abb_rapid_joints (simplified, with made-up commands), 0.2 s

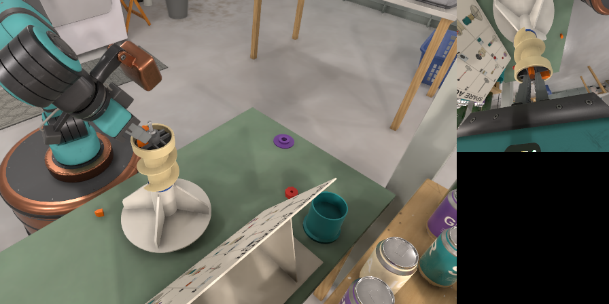R joints 25 7 89 32 91 -104, 697 -168 313, 12 53 -84, -97 23 0, 10. Base. Camera 1092 -475 724, -39 61 -69, 84 55 2
MoveAbsJ [25.1,7.3,89.4,32.0,90.7,-103.6], v10, fine, tool0;
g_MoveTo 10.4;
Set_base [0.0,0.0,0.0];

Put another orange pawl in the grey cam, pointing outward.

MoveAbsJ [25.1,7.3,89.9,32.1,90.3,-103.9], v20, fine, tool0;
g_MoveTo 8.2;
Set_base [0.0,0.1,0.0];
